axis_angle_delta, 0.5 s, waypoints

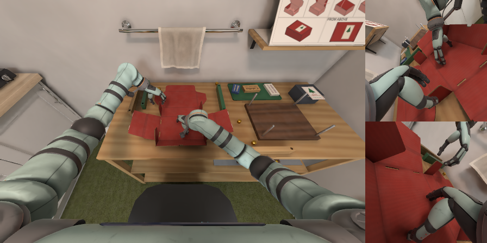R 475 1 13, 2 1 -100, 85 53 3, 81, tips 14 -8 102, 18 89 104, 3 92 105. L 582 138 96, 0 0 -100, -9 100 0, 36, tips 13 -15 104, 18 -64 105, 3 -64 105. Base. Head 0 50. Camera 107 0 584, 58 0 -82, 0 -100 0

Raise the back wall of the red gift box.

right position: 0.0 -0.1 -1.1; rotation: -0.17 0.85 -0.50 0.5; thumb: 0.3 0.2 0.0; index: 0.0 -0.1 0.1; middle: -0.1 0.1 0.1
left position: 0.5 -0.2 -2.0; rotation: 0.07 1.00 0.04 0.1; gripper: 2.5; thumb: 0.0 -0.5 0.0; index: 0.0 0.5 0.0; middle: 0.0 0.6 0.0
base: 0.0 0.0 0.0
